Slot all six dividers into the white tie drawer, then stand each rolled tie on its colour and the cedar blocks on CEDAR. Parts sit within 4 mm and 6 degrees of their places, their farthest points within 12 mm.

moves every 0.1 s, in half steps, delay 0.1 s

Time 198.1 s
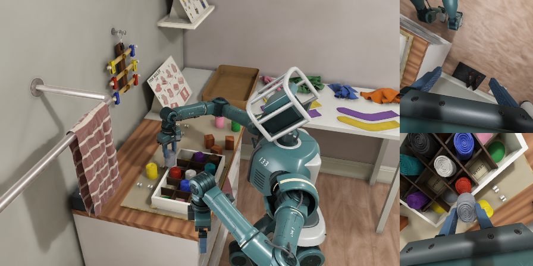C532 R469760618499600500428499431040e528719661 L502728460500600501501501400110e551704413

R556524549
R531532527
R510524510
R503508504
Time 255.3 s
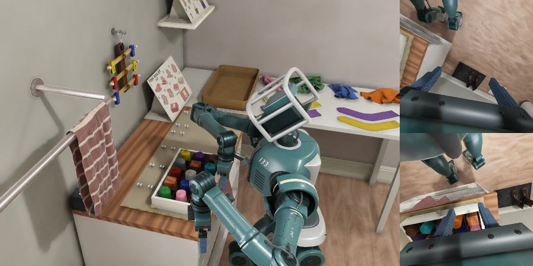C532 R525750551501600500472500404053e501707621 L502728460500600501501501400110e551704413

hold
hold
hold
hold
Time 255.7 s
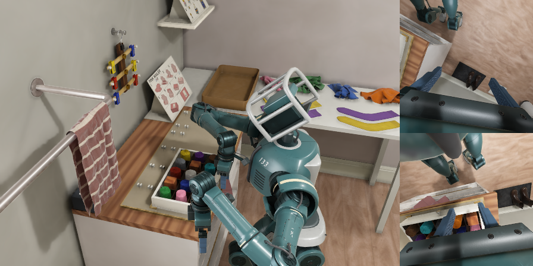C532 R525750551501600500472500404053e501707621 L502728460500600501501501400110e551704413

hold
hold
hold
hold
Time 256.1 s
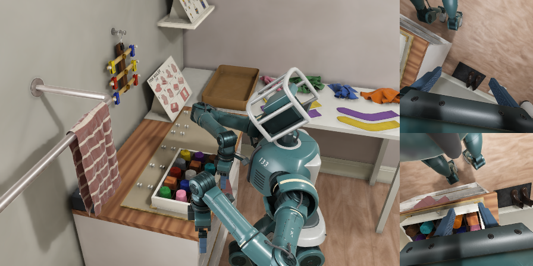C532 R525750551501600500472500404053e501707621 L502728460500600501501501400110e551704413

done
